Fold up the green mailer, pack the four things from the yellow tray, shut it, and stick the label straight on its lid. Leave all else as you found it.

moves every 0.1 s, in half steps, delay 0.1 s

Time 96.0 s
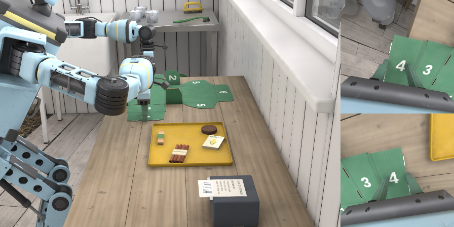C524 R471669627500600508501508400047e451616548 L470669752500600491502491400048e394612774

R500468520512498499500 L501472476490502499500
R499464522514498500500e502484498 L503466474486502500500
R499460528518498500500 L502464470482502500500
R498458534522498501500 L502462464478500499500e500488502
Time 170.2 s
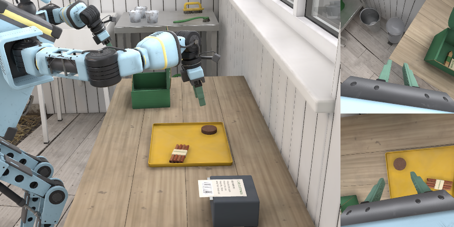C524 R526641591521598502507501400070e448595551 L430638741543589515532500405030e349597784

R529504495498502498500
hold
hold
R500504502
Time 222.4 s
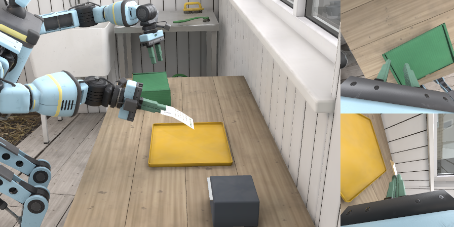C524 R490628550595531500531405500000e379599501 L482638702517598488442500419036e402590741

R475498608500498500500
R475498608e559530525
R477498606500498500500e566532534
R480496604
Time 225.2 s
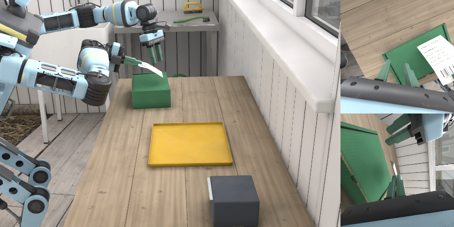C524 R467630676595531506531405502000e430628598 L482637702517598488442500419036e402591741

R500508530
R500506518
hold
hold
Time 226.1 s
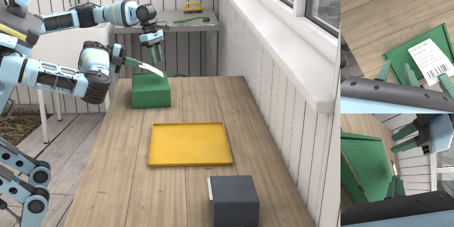C524 R467634680595531507530405502000e428629601 L482637702517598488442500419036e402591741

R500530498500498500500 L500502496
R494526499 L501506474
R488524499 L502514452
R486526498 L502518436
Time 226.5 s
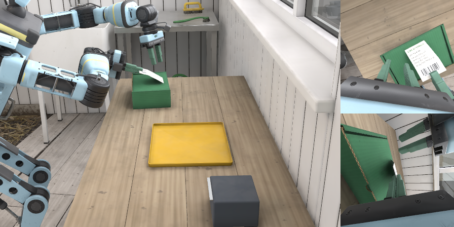C524 R466640680595530508530405503000e427632600 L482639697517598488442500419036e403592738

R488528499 L502520434
R492526499 L503526438
R494522499 L502536448
R496514500 L500542462
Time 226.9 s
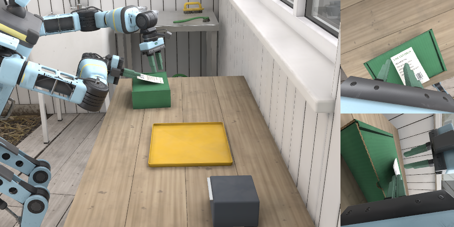C524 R464646679595531508530405503000e426635600 L482645684517598488442500419036e406595731

L501542476
L499534488
L500522496500498500500
L502514500
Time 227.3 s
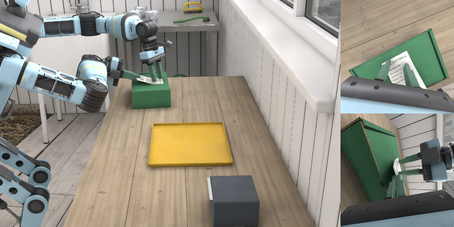C524 R464647679595531508530405503000e426635600 L482651681517598487442500419036e407598729

hold
hold
hold
R500498500500500500512
hold
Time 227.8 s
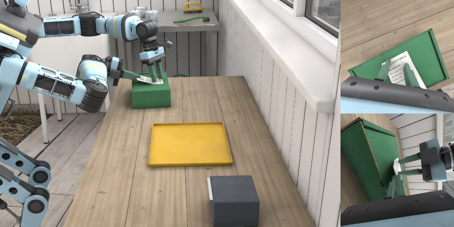C524 R464647679595531508531405503000e426635600 L482651681517598487442499419036e407599728

hold
hold
R490500499
R470498496
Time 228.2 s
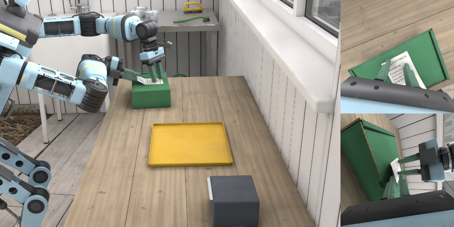C524 R464646679595531508531405503012e426636600 L482651681517598488442500418036e407599728

R452496496e497504510
R446494496e497502512 Le500496500
R452504496
R462522498
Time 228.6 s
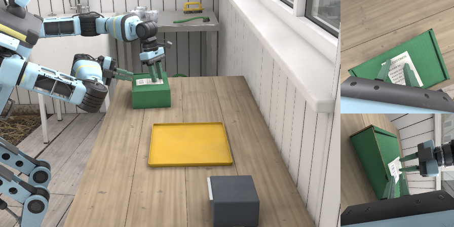C524 R453645679595531508530405503012e424637602 L482651681517598488442500418036e407598728

R480536500
R502542502
R520538504 L492510499
R528528503 L476510497
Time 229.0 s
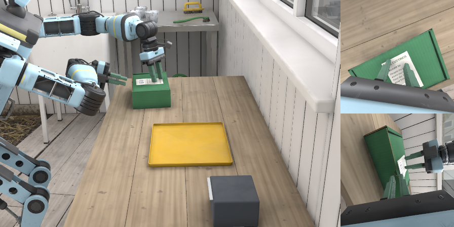C524 R450653679595531508531405503012e422641602 L482651681518598488442500418036e407598729

R522514503 L460510497
R512506501 L454512497
L452512496
L454512497502502504500
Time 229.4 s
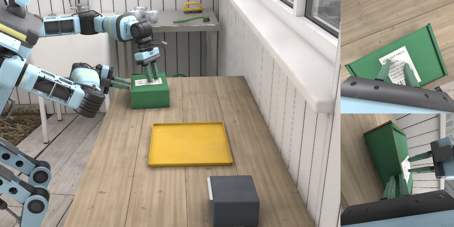C524 R453655679595531508531405503012e422641601 L475651680519597487443500418036e404598736

R506500499 L454510499
L454510499
L462510500
L478510499
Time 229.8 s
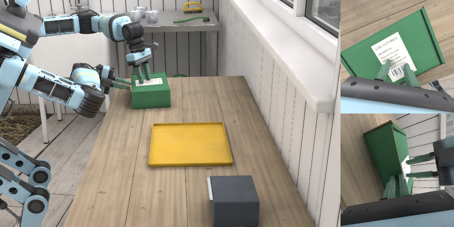C524 R454655679595531508531405503012e422641601 L466652679518598488442501419036e402598741

hold
hold
hold
R473478487 L491466511e495476509
R445456469500500500540 L485426524500500502524e490456519
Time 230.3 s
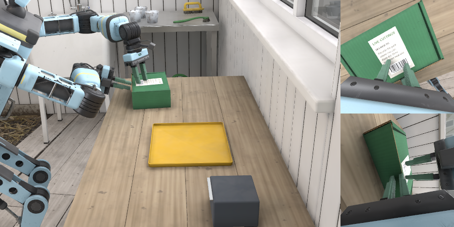C524 R453655679595531508531405503012e422641601 L465652679518598488442500419036e401597743

R447442452502500500540e491524477 L480418548e475458541
R470442434500500500540e461570459 L471444571e463476558
R485446424500502500527e445586455 L470460587e454484565
R489446420e444574461 L467468589500500502500e450488565
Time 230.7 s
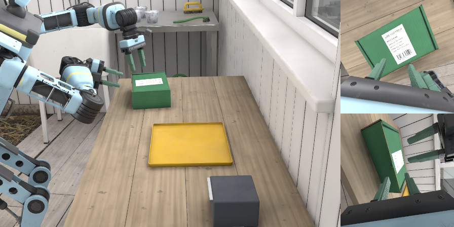C524 R444643668595531508531405503055e416652594 L460637691518598488442501419060e394590754

R490450428e453554472 L470474581
R493458441e462538481 L474478569
R496474463e475522491 L485488543
R500488484 L494496515
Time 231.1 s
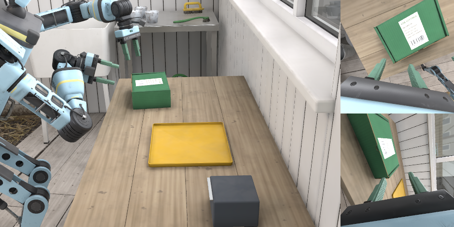C524 R442634654595531508531405502060e408661589 L454631708517598488442500418060e385588764

R500498496
hold
hold
hold
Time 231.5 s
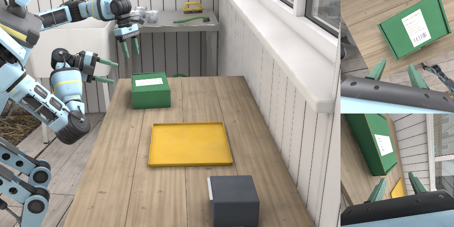C524 R442633653595531508531405502060e408661589 L454631708517598488442500419060e385588764

hold
R500498502
hold
hold
hold
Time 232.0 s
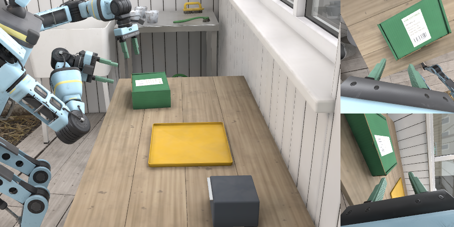C524 R442633653595531508531405502060e408661589 L454631708517598488442500419060e385588764

hold
hold
hold
hold
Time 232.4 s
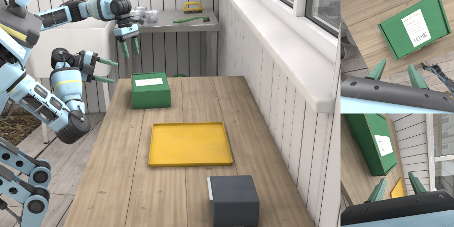C524 R442633653595531508531405502060e408661589 L454631708517598488442500419060e385588764

hold
hold
hold
hold
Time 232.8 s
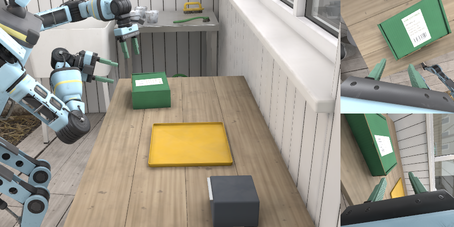C524 R442633653595531508531405502060e408661589 L454631708517598488442500419060e385588764

done
